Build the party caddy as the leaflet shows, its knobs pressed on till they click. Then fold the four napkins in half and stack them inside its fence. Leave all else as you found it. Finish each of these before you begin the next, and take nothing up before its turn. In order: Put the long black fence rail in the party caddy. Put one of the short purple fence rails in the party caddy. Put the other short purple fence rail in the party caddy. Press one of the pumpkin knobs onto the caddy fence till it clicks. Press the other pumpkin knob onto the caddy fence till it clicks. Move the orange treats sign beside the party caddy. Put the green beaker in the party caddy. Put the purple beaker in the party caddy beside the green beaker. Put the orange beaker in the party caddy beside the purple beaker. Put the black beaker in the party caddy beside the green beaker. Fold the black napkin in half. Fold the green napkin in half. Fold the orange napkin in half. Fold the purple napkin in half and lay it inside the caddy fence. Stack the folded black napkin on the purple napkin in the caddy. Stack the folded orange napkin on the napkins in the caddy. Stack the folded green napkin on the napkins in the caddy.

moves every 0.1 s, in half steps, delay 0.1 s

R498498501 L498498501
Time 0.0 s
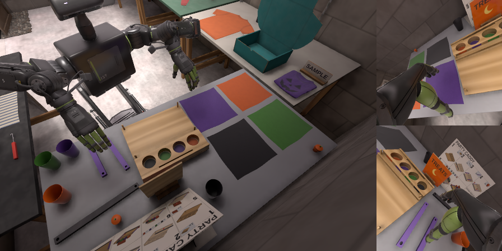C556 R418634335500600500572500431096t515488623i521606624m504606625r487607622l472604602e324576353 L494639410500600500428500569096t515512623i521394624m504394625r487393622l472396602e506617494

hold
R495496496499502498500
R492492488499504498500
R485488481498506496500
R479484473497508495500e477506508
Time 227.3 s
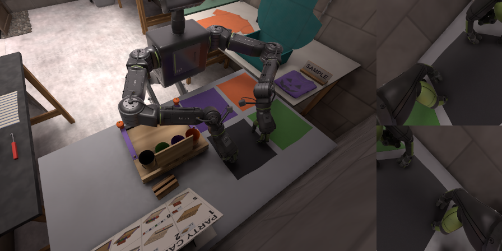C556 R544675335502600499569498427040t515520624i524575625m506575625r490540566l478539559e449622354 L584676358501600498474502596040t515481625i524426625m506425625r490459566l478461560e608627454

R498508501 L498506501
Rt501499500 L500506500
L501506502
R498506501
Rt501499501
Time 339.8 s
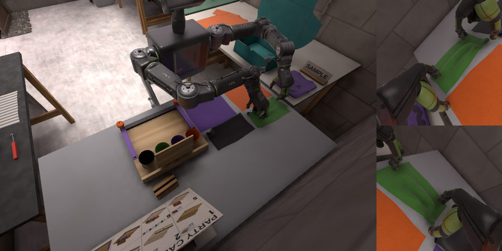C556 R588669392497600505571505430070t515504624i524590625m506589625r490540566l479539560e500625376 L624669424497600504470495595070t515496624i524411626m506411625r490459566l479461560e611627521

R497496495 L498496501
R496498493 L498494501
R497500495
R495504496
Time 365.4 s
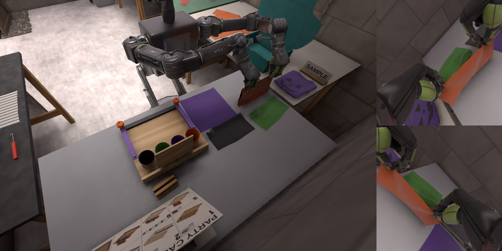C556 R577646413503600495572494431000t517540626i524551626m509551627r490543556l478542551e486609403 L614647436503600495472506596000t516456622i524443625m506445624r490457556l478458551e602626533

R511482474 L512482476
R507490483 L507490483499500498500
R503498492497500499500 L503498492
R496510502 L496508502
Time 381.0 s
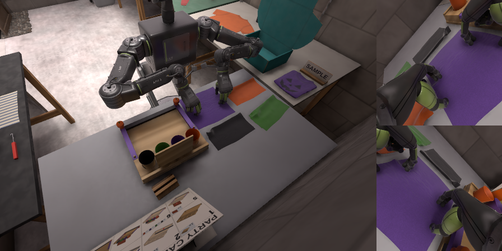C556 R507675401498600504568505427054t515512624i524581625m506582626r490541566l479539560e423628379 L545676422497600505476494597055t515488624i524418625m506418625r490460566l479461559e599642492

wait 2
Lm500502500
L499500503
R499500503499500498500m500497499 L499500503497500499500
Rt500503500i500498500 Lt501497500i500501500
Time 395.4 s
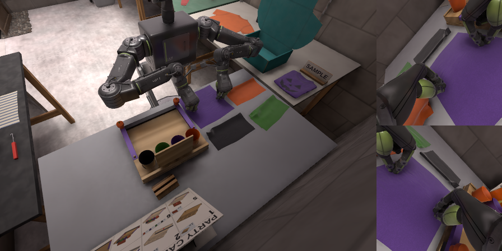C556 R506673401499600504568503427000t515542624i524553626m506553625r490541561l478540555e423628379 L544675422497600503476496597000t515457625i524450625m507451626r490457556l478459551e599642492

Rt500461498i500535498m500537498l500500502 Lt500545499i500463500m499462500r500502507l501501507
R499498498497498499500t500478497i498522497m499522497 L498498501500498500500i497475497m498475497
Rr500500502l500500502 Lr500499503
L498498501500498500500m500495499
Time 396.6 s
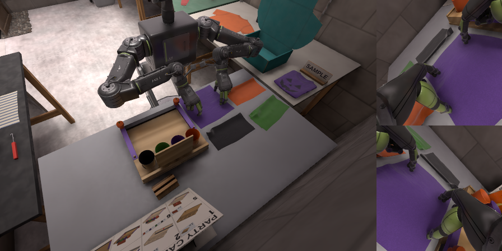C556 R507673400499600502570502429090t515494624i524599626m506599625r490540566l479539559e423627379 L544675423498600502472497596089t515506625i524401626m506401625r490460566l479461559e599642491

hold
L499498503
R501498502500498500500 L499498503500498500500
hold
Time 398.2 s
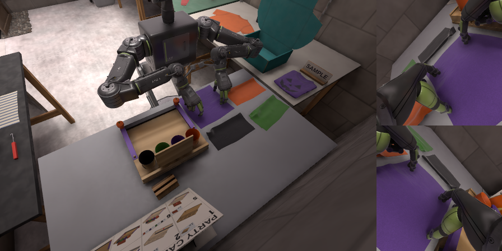C556 R508673399499600500573500432090t515494624i524599626m506599625r490540566l479539559e422627379 L544675423500600500467500594089t515506625i524401626m506401625r490460566l479461559e598642490

hold
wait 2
R498502501 L501502502
R498506501 L501506502
R499506503 L498510501
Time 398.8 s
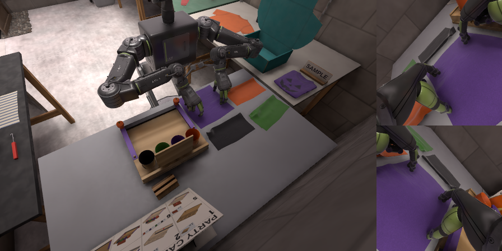C556 R508673399500600500573500432090t515494624i524599626m506599625r490540566l479539559e422628379 L544675423501600500467500594089t515506625i524401626m506401625r490460566l479461559e598642490

R499504503 L498508501
R499504503 L498506501
R498504501 L499506503
hold
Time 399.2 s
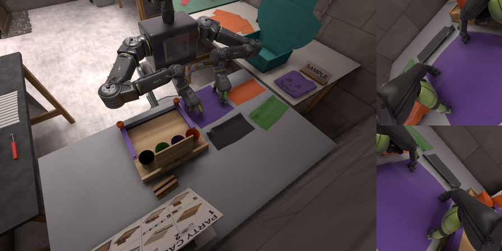C556 R508675399499600500573500432090t515494624i524599626m506599625r490540566l479539559e422629379 L544677423501600500467500594089t515506625i524401626m507401625r490460566l479461559e598643490

R500500500
R500502500 L501502502
L499502503501500502500m500499500
R498502501
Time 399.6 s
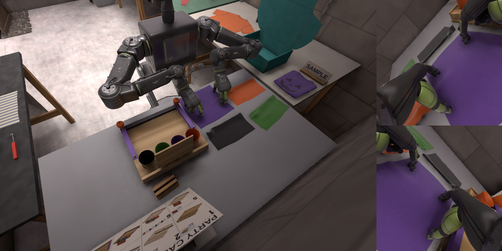C556 R508675399500600500573500432090t515494624i524599626m506599625r490540566l479539559e422629379 L544677423501600500467501594089t515505625i524401626m507401625r490460566l479461559e598643490

hold
Lt499501499
hold
R501498502 Lm499499501
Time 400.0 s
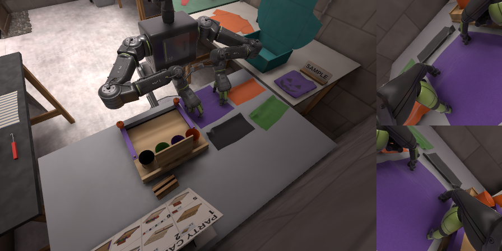C556 R508676399500600500573500432090t515494624i524599626m506599625r490540566l479539559e422629379 L544677423500600499467501594089t515505625i524401626m507401625r490460566l479461559e598644491

hold
hold
R498502501
R498504501 L500502500500500500500t501500500
R498506501 Lt501499501
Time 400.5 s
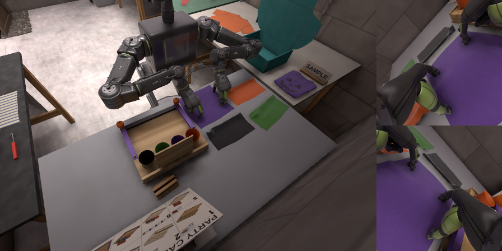C556 R508676399500600500573500432090t515494624i524599626m506600625r490540566l479539559e422629379 L544677423500600499467501594090t514506624i524401626m506401626r490460566l479461559e598644491

R498504501500498500500 L501502502m500499500
L501504502
Rm500500501
Rt500501500
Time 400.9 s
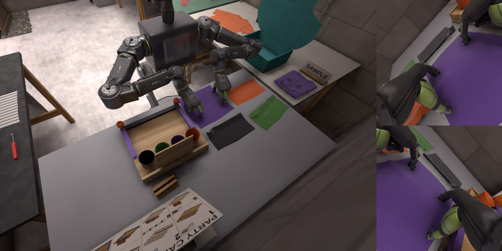C556 R508676399500600499574499433090t515494624i524599626m506599625r490540566l479539559e422630379 L544677423501600499467501594089t515506625i524401626m506401626r490460566l479461559e598644491

hold
L501502502
Lm500498500
Rt500501501
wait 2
Rm501500500 Lt499500500
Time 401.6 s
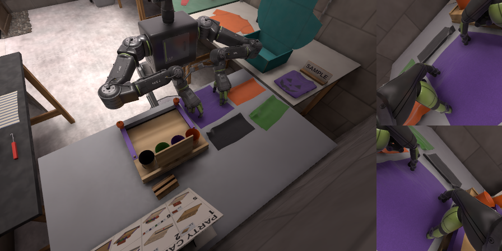C556 R508676399500600499574499433090t515495625i524599626m506599625r490540566l479539559e422630379 L544677423500600499467501594089t515505625i524401626m506401625r490460566l479461559e598644491

Rt500503500i500498500m501497500 Lt500498500i500502500m500502500
Rm500498500 Lt500495501i500501500
R501504502t500510502i500495501m500494500r500500497l500501498 Lt500489502i500504501m500505500r500500497l500500498
Rt500516502i500493501m500491500l501500497 Lt500484502i500506501m500508500
Rr500500497l501500497 Lr500500497l501500497
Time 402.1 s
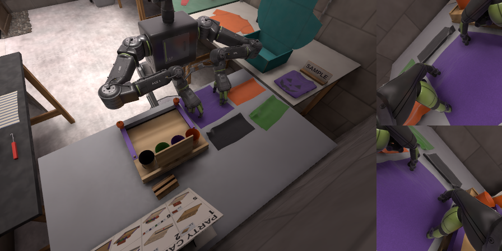C556 R508676399500600499574500433086t515496625i524596626m506598625r490540564l479539558e422630379 L544677423500600499467501594084t515502625i524404626m507402625r490460564l479461558e598644491

Rr500500497l501501498 L500502500r500500497
Ri500496500m500496500l501500498 Lt500489500i500503500m500503500r500500497l501499498
Rt501506500i500498500m500499500r500500497l500500498 Lt500492500i500502500m500501500r500500497l500500498
Rt501506500m500499500l500500498 Lm500501500r500500497l500500498
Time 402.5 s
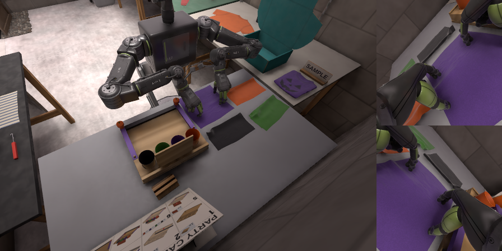C556 R508676399500600500574500433073t515503626i524591626m506590625r490540561l479539555e422630379 L544677424500600500467500594072t515496626i524408627m506410625r490460561l479460555e598643491

Rt501510500i500496500m500497500r500501497l500500498 Lt501490500i500504500m500503500l500500498
Rt501512500l500501498 Lr500499497l500499498
Ri500495500m500496500r500501498 Lt501489500i500504500m500503500l500499498
Rt501512500i500495500m500497500r500501498l500501499 Lt501489500i500504500m500503500l500499498
Ri500495500m500497500l500501499 Lt501489499m500503499r499499499
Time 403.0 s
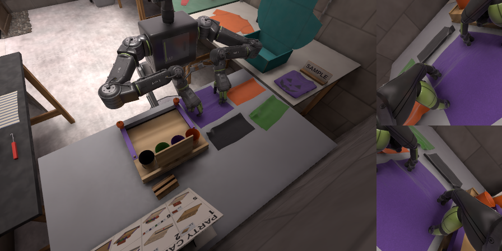C556 R508676399500600500574500433067t515506625i524588626m506587625r490541558l478540552e422630379 L544677424500600500467500594066t515493626i524411627m506413625r490459557l479459552e598643491

Rt501512499i499495499m500496499r500501499 Lt501489499i500504499m500503499l500499499
Rt501512499r500502499l500501499 Lt501489499i500505500m500503500r499498499
Rt501513499i499495500m500496500 Lt501489499i499507499m500506500
Rt501514499i500493500m500494500 Lt501488498i500507499m500507499
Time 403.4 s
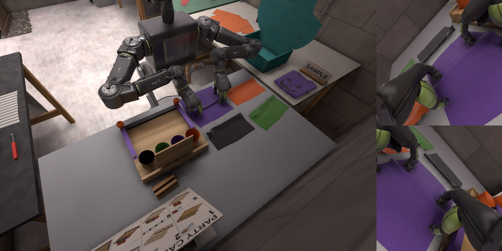C556 R508676399499600500574500433058t515510625i523583625m506583624r490542556l478542551e422630379 L544677424500600500467500594055t515487625i524416626m506417625r490458556l478458551e598643491

R501504497t501513499r499501500 Lt500492499m500505500
Rt501513498i500492499m500494499 Lt500495499r500500501
Rt501510499m500496500 Lt500502500i500499500m500499501r500500503l500500502
Rt500506499m500497500 Lt500506500i500497500m500496500r500502508l501503505
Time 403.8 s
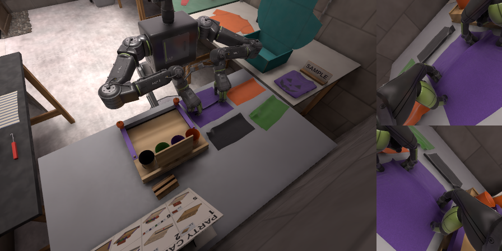C556 R508676399500600500574500433043t515518624i523577625m506576624r490543556l478542551e422630379 L544677424500600499467501594044t515481624i524422625m506423625r490458556l478458551e598644491

Ri500497500m500498501r500499501l501500501 L500502500t500507500m500496500r500501506l501503507
Rt500503500r500499502l501499502 Lt500508501
Rt500502500r500499503l501499503 Lt500508501r500500502l500500504
Rr500499503l501499503 Lt500508501r500500502
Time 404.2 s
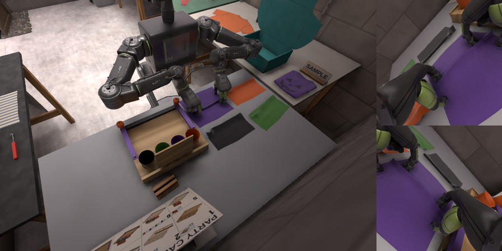C556 R508676399500600500574500433040t515518624i523574625m506573625r490542557l478541552e422630379 L544677423500600499467501594050t515484624i524419625m506419625r490459563l479461558e598644491

Rr500499503l500499503 Lt500509500
Rt500502500i501500500 Lt500503500i500502500m500502500r500500501
Rt500499500i501502500m500503500r500500502l500500502 Lr500501501
Rt500497500i500505500m500505500r500500502l500500503
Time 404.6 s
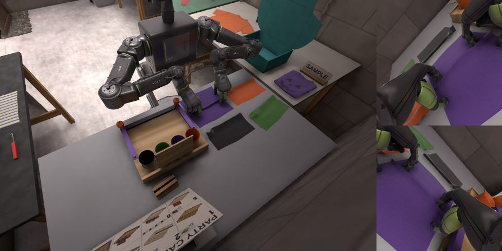C556 R508676399500600500574500433041t515518624i524574625m506573625r490541561l478540555e422630379 L544677423500600499467501594052t515487624i524420625m506419625r490459565l478461560e598644491

Rt500496500m500506500r500500502l500500502 Lt500496500i500502500
Ri500504500r500500502l500500502 Lt501490500i500504500m500503500r500500498l501500498
Rt499496501i500503501m500503501r500500502 Lt501486499i500506500m500505500r500500497
Rt499495501i500501501r500500502 Lt501488499l501500497
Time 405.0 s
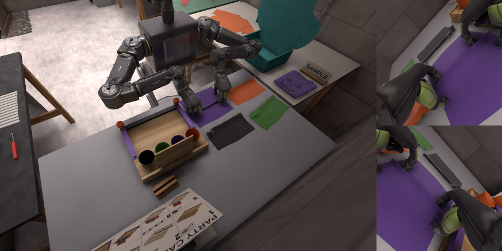C556 R508676399500600500574500433046t515517624i524579625m506579625r490541563l478540558e422630379 L544677424500600500467500594047t515484624i524423625m506422625r490460565l479461559e598644491

Rm500502501 Lt501491499m500503500r500500497
Rt500494500r500499501l501499501 Li500502500m500502500r500500497l501500497
Ri500500499r500499501 Lt500499500m500502500
Rt499494500 Lr500499498l500499498
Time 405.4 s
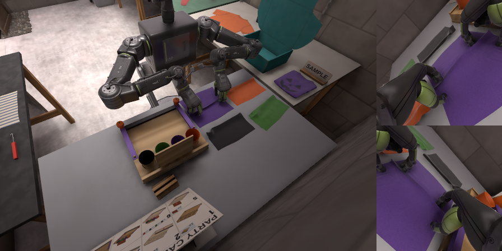C556 R509676399500600500574500433048t515516624i523579626m506579625r490541565l478540559e422630379 L544677423500600499467501594035t515476624i524426625m506426625r490460561l479461556e598644491

Rt499495500 Lr500499500l500499500
Rt500502500i500498500m500499500 Lt500501500
R498504501t500509499i500496500m500496499r500500498l500500498 L500502500t500503500i500499500m500498500r500500502l500500502
R500504500t501515498i500493499m500493498r500500497 Lm500499500r500499503
Rt501515498m500492499l501500497 L499502498t500503501r500500504
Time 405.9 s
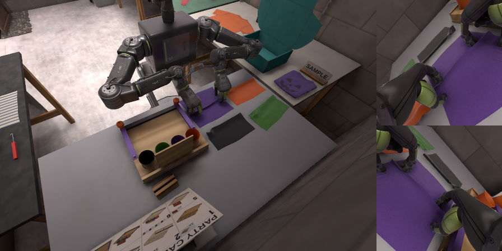C556 R508676399500600500574500433046t515516624i523576625m506577625r490540565l479539559e422630379 L544677423500600499467501594036t515477624i524427625m506426625r490459561l479460556e598644491

R503502496t501515498i500495500m500494499r500500497 L501502497t500499500i500501500m500501500r500501504l500501503
R503502496t501511498i500495500m500495500r500500497l501501497 Lt500493500i500503500m500503500r500501501l500501502
R503502496t500509499i500495500m500496500 L502502499t501487498i499506499m500506499r500500497l500500498
R502502499t500506499i499495500m500495500r500500497l500500498 Lt501486497i499506499m500506499r500500497l501499497
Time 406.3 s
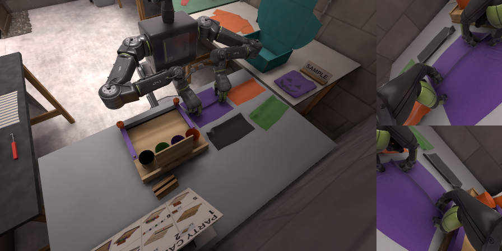C556 R509676398500600500574500433023t516531622i524569624m506569624r490540561l479540555e422630379 L544677423500600499467501594035t515478624i524428625m506428625r490460565l478461558e598644490

Rt500505499i499495499m500496499l500500498 L501502497t501486497i500506499m500506499r500500497
R500502500t500505499i499494499m500495499r500501497l500500498 L501500497i500505499m500504499r500500497l501499498
R500502500t500504499l500501498 Lt500495499m500504499l500500498
R500500500t500503500i500495500m500497500r500501498 L500500500t500496500i500504500r500500497l500500498
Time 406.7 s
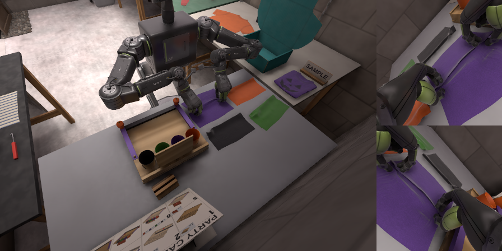C556 R510676398500600500574500432012t516537621i523565624m506563623r490541558l479540553e422630379 L545677422500600499467501594013t516463621i523435624m506435623r490460561l479459555e598644490

R500500500t500503500i500496500m500498500r500501498l500501499 Lt500497500i500503500m500503500r500499497l500500498
R500500500t500503500i500496500m500498500l500501499 L499498498t500497500i500504500l500499498
Rt500503499i500495499m500497500r500501499 Lt500497499i500504499m500503500r500499498
R500502500t500503499m500497500r499502499 L500500500t500496499i500504500m500503500r500499498l500499499
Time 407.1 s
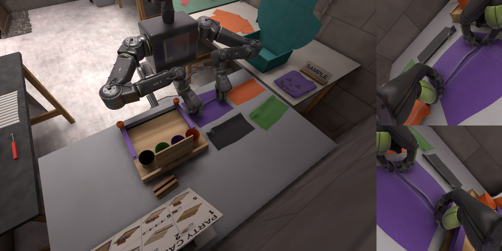C556 R510676397500600500574500432005t516541621i523562624m506561623r490542556l478541551e423630379 L545677422500600499467501594007t516460621i523438624m506438623r490459558l478459552e598644490

Ri500495499m500497500 Li499504500m500503500
Rt500502500 L498498501r499499499
R499500503t500502500m500498500 Lt500496499i499504499m500503499r499499499
Rt500503500i499496500
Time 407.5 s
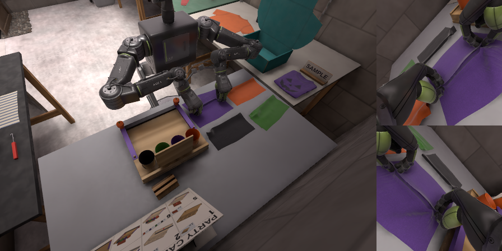C556 R510676397500600499574499432001t516542621i524560624m506558623r490543556l478542551e423630379 L545677421500600499467501594003t516459621i523440624m506440623r490458556l478458551e598644490

Ri499495499m500498499 Lt500495499i500504499
Rt500504499m500497499 L499500503i500504499m500503500
Ri499495499m500496499
Lt500495498i500505499
Lm499504498
Rt500505498i500494498
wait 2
R500498500 L502496499
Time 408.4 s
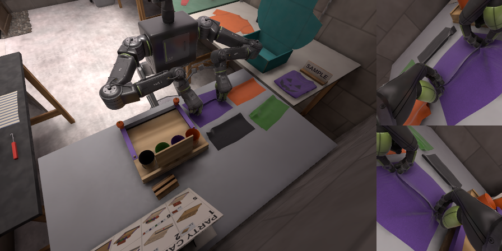C556 R510676397500600499574499432000t516542621i524558625m506557624r490543556l478542551e423630379 L545677421500600499467501594001t517457621i524442624m506442623r490457556l478458551e598644490

R503492496 L504490495
R507480487 L509478486500502500500i499504499
R510468481499500498500 L512470480499504498500t500496499m500502500
R513462477 L515464477
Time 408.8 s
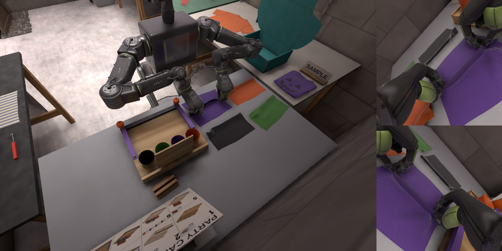C556 R512673395500600500574500433000t516543621i524557624m506557624r490543556l478542551e423629379 L546674419500600499468501595000t516456621i523443624m506444623r490457556l478458551e598643490

R515462477497502499500 L517462476497504499500
R514460475 L516460474497504499500t501495499i499504499m500502500
R514460475497500499500 L517462476497504499500m500503499
R515462477 L517460476497504499500
